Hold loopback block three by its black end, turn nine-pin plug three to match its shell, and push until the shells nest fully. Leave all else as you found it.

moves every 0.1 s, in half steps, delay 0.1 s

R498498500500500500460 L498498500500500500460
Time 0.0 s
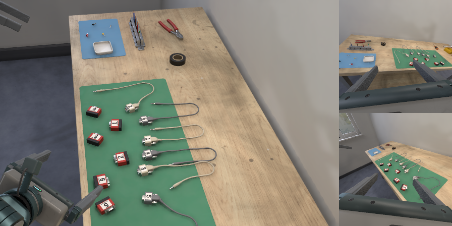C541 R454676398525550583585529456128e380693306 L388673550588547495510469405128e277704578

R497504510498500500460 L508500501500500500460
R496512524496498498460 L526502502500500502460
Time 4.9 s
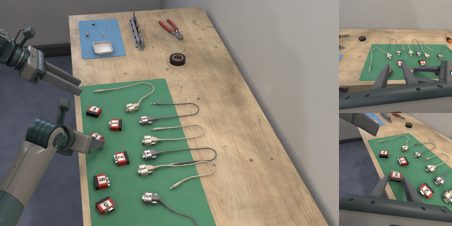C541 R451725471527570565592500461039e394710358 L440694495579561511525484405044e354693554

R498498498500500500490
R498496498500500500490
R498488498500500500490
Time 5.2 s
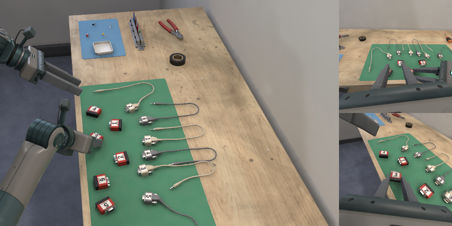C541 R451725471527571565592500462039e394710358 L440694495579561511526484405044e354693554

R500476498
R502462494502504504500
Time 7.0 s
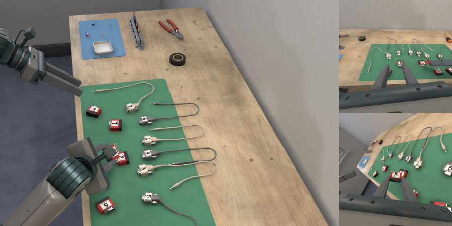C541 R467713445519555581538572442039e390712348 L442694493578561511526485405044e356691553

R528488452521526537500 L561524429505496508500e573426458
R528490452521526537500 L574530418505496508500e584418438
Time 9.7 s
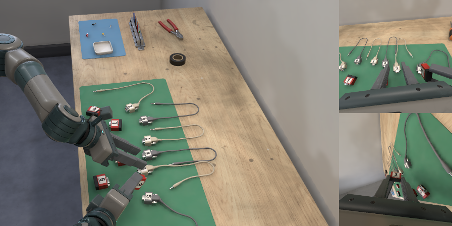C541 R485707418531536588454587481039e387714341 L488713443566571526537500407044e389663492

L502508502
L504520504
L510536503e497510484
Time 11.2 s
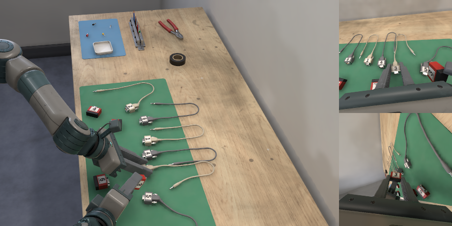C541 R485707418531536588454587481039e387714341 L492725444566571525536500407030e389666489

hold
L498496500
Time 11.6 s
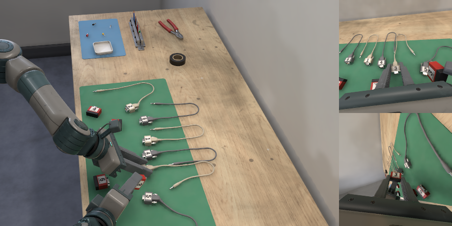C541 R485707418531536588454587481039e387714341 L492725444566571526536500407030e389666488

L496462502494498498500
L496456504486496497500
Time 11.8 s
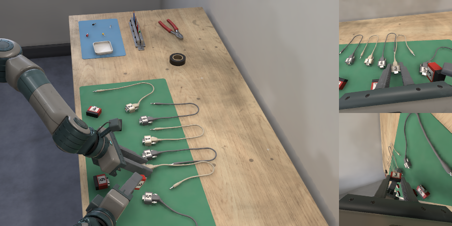C541 R485707418531536588454587481039e387714341 L492722444566571525536499407030e389665490

L498464502476494498500
L498478502466490497500
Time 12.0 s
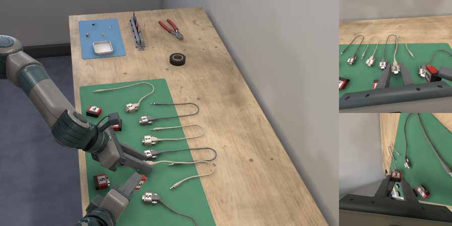C541 R485707418531536588454587481039e387714341 L492719444566572522538494408030e389664492

L498492504460490495500
L498498502456488495500
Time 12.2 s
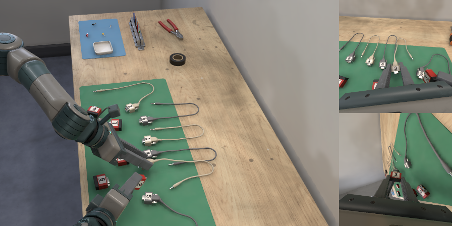C541 R485707418531536588454587481039e387714341 L492718444566573516541483410030e389665496

L498498504454488495500
L500496502454488495500
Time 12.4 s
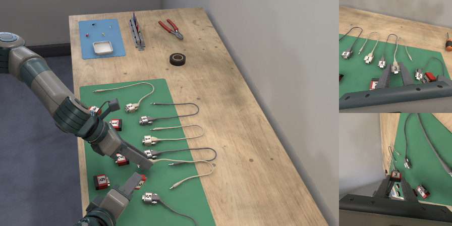C541 R485707418531536588454587481039e387714341 L492718445567574509543471415030e388667501

L500498502454488495500
L500496502453488493500
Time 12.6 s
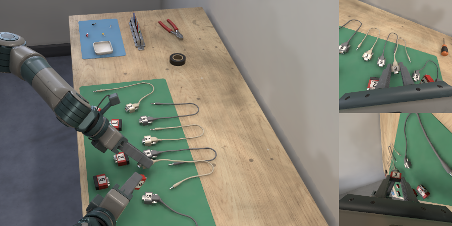C541 R485707418531536588454587481039e387714341 L493718444568573502546459421030e387670505

L500498502451488494500
L500496502451488494500
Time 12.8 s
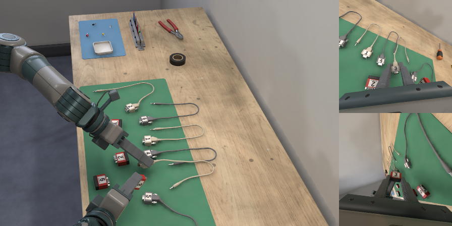C541 R485707418531536588454587481039e387714341 L493718444569572494548448429030e385673509

L500496504452488496500
L500496502454488495500
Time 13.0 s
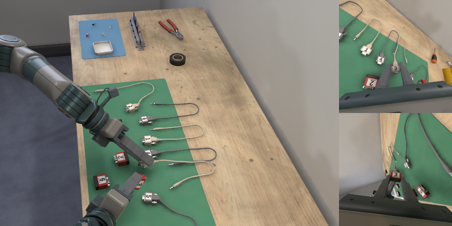C541 R485707418531536588454587481039e387714341 L493718445571570487549438439030e383677512

L500494502453488493500
L500496502453488493500
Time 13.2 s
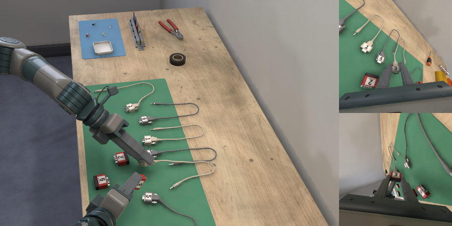C541 R485707418531536588454587481039e387714341 L493718445572566480550430449030e381681515

L500494504453488493500
L500494504453488493500e472548524
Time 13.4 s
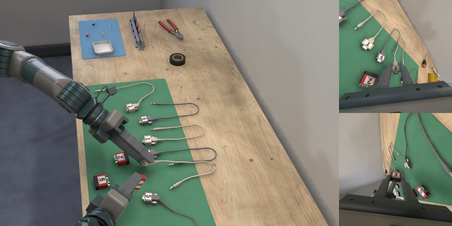C541 R485707418531536588454587481039e387714341 L494717445574562474551423461030e379686517

R495496514 L500492506453488493500
R492496529 L500492504453488493500
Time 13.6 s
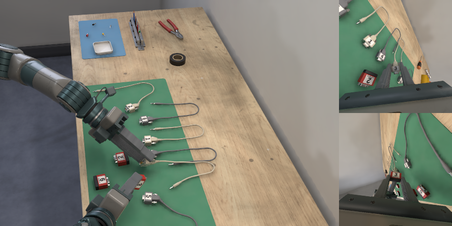C541 R485707418531536588454587481039e387714341 L494717445576557469551418473030e376690519

R486496555 L500492504452488496500
R481498574 L500492506452488496500
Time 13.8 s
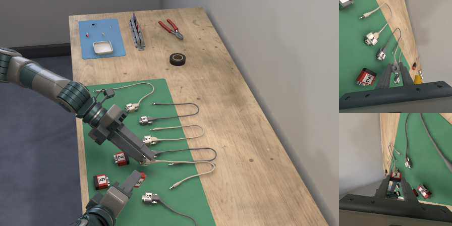C541 R484707421531536588454587481039e387714343 L494716445578551464550414487030e374694520

R479498588 L501492508454488495500
R479498590e502514552 L500492506455488493500
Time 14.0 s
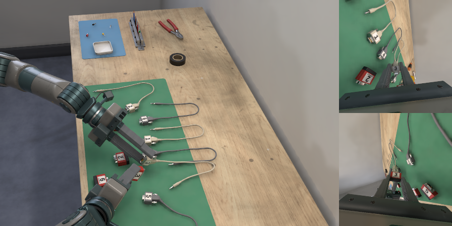C541 R483707428531536588454587481039e387715346 L494716446580545461549413500030e371699521

R482496578 L500494504464490495500
R486496557 L498494504472492496500
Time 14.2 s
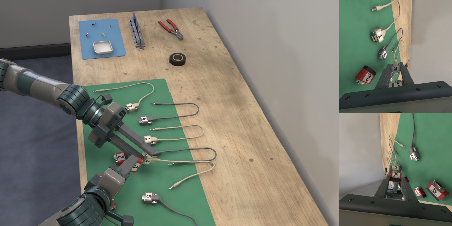C541 R481707436531536588454587481039e387717350 L495716446582539458548413512030e368703520

R491496535
hold
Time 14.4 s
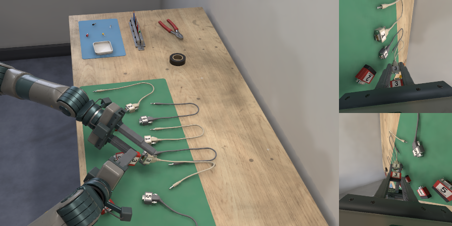C541 R480707439531536588454587481039e387717352 L495715447583536457547414518030e367705519

hold
hold
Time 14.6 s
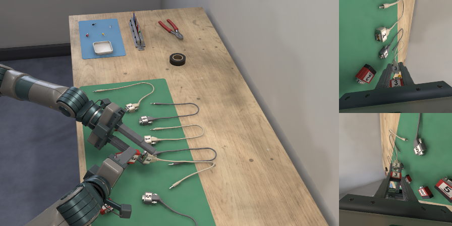C541 R480707440531536588454587481039e387717352 L495715447583536457547414519030e367706519

hold
hold
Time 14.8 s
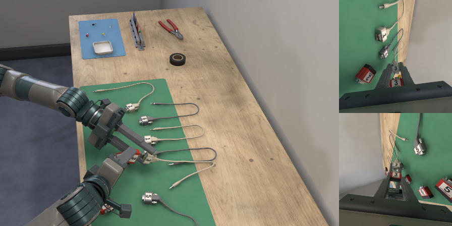C541 R480707440531536588454587481039e387717352 L495715447583536457547414519030e367706519

hold
hold
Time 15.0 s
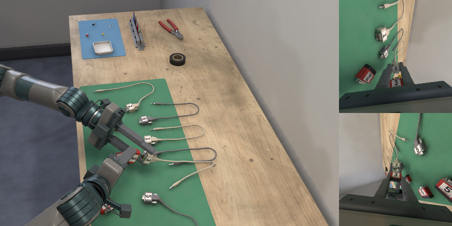C541 R480707440531536588454587481039e387717352 L495715447583536457547414519030e367706519

hold
hold
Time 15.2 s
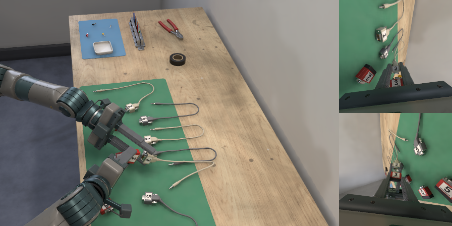C541 R480707440531536588454587481039e387717352 L495715447583536457547414519030e367706519

hold
hold
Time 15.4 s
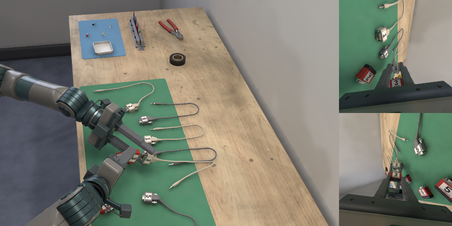C541 R480707440531536588454587481039e387717352 L495715447583536457547414519030e367706519

hold
hold
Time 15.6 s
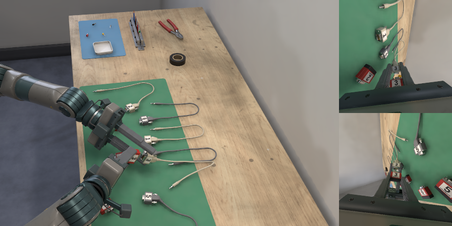C541 R480707440531536588454587481039e387717352 L495715447583536457547414519030e367706519

hold
hold
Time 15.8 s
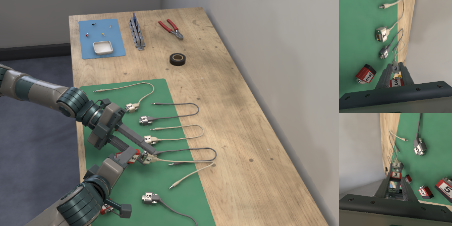C541 R480707440531536588454587481039e387717352 L495715447583536457547414519030e367706519

hold
hold
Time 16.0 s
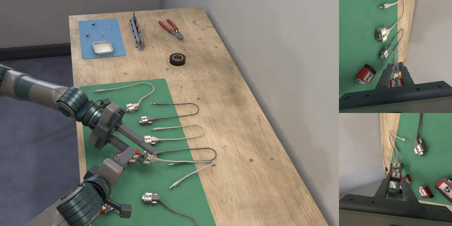C541 R480707440531536588454587481039e387717352 L495715447583536457547414519030e367706519

hold
hold
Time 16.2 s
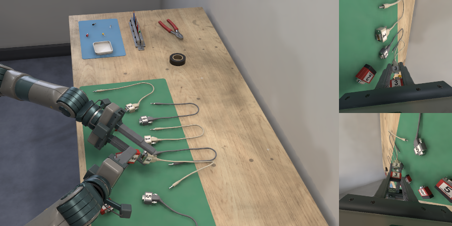C541 R480707440531536588454587481039e387717352 L495715447583536457547414519030e367706519

hold
hold
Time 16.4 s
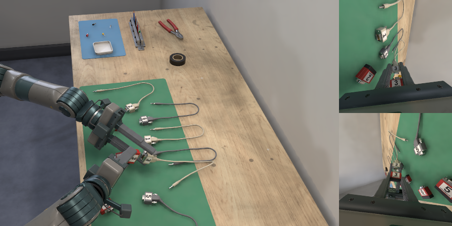C541 R480707440531536588454587481039e387717352 L495715447583536457547414519030e367706519

L492494501498500498500
L488490501498498498500
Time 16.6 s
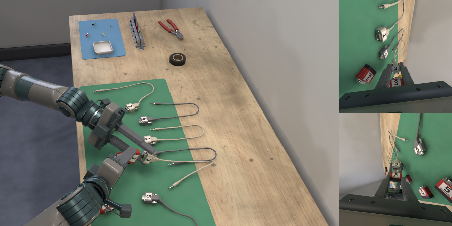C541 R480707440531536588454587481039e387717352 L495715447583535457547414519030e366706519

L486488499
L486488497e500500504
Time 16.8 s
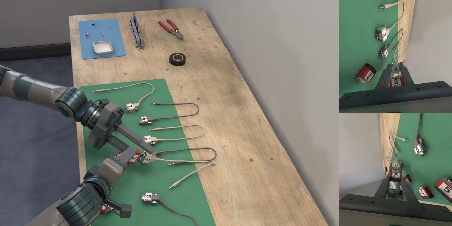C541 R480707440531536588454587481039e387717352 L493715447584535458546414520030e366707519

L488490497e502496504
L490492499
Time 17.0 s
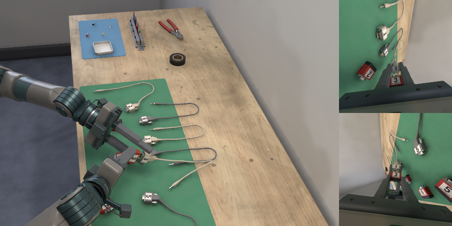C541 R480707440531536588454587481039e387717352 L493714446584535458546413520030e365707520

L490492497
L490492497
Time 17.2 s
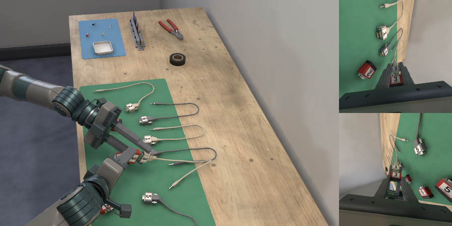C541 R480707440531536588454587481039e387717352 L492714446584535458546413520030e365707520

L488492495
L488490495
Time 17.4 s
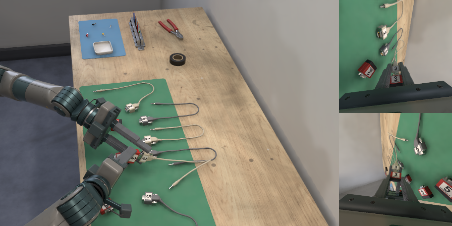C541 R480707440530536588454587481039e387717352 L492713446584535458546413520030e365707520

L483488493
R500500500500502500500 L481486491
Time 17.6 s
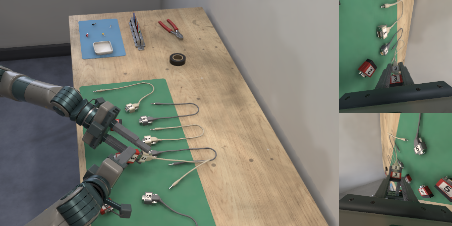C541 R480707440530536589454587481039e387717352 L491713446584535459546414520030e365708520

L479486490
L477484490
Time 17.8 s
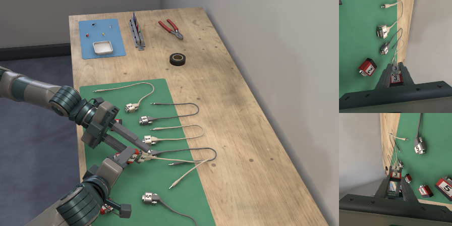C541 R479707440529535589454587481039e387717352 L491713446584535459546414520030e365708520

L477484488
L477484488
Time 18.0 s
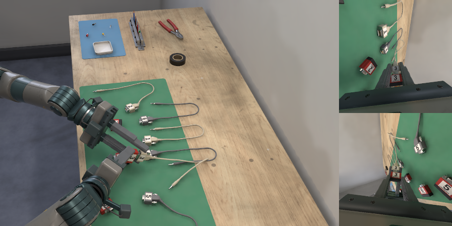C541 R479706440529535589454587481039e387717352 L490712446584536460546414520030e364709520

hold
R508504503
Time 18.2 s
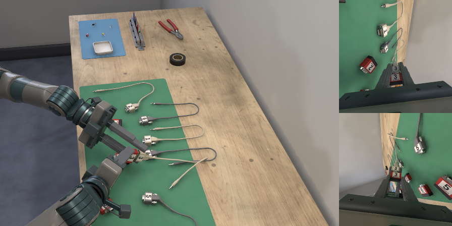C541 R479706439529535589454587481039e387717352 L489712446584536460546414520030e364709520

hold
hold
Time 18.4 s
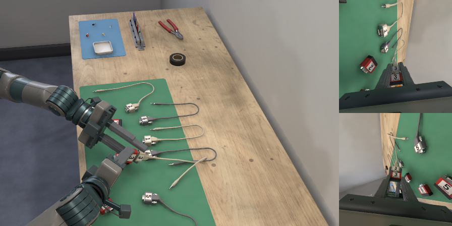C541 R479706439529535589454587481039e387717352 L489712446584536460546414520030e364709520

hold
hold
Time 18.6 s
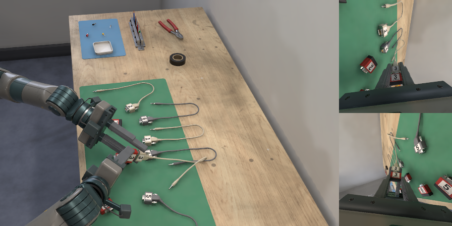C541 R479706439529535589454587481039e387717352 L489712446584536460546414520030e364709520

hold
hold
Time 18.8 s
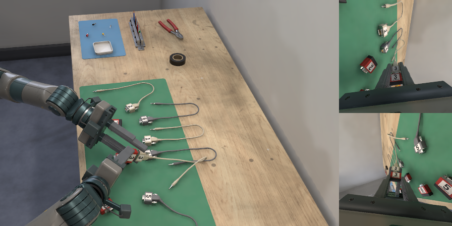C541 R479706439529535589454587481039e387717352 L489712446584536460546414520030e364709520

hold
hold
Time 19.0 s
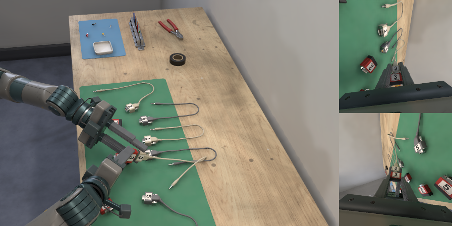C541 R479706439529535589454587481039e387717352 L489712446584536460546414520030e364709520

hold
hold
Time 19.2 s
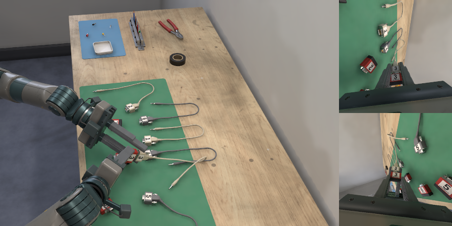C541 R479706439529535589454587481039e387717352 L489712446584536460546414520030e364709520

hold
L491490491
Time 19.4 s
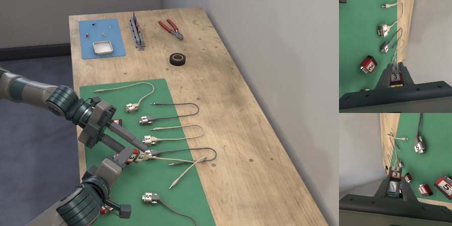C541 R479706439529535589454587481039e387717352 L489712446584536460546414520030e364709520

L496494494
L502498496
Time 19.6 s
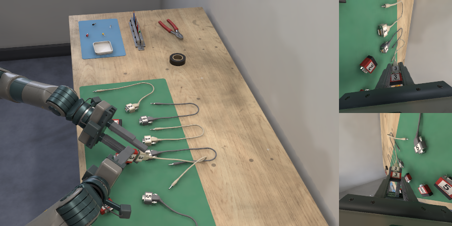C541 R479706439529535589454587481039e387717352 L490712446584536459546414520030e364709519

L504502500
L506502502
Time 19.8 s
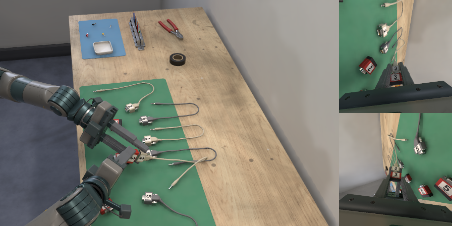C541 R480707439530535589454587481039e387717352 L490713445584535458546414520030e365708520

L508504505
hold
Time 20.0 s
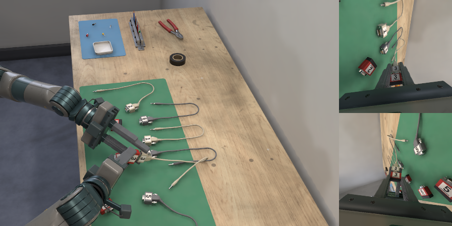C541 R480707440531536588454587481039e387717352 L491713446584535457546414520030e365708520

hold
L502500504
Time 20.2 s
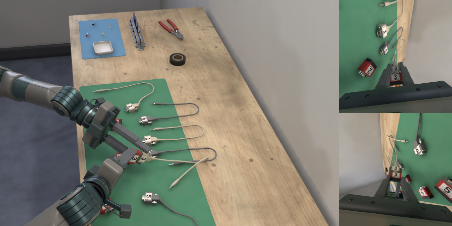C541 R481707440531536588454587481039e387717352 L491713446583535457546414520030e365708520

hold
hold
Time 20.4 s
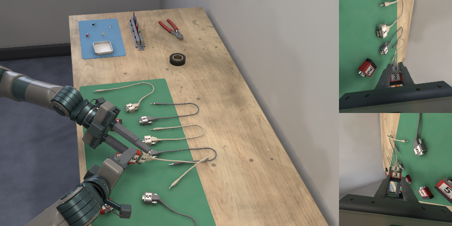C541 R481707440531536588454587481039e387717352 L491713446583535457546414520030e365708520

L498498500500500500500
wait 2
L498498502
L498498500
hold
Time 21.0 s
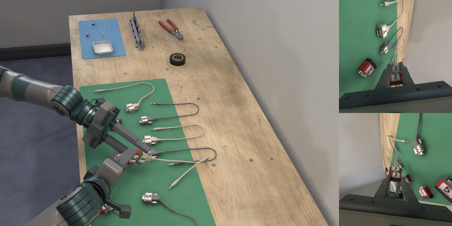C541 R481707440531536588454587481039e387717352 L491713446583535457546414520030e365708520

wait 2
L498498500500500500517
hold
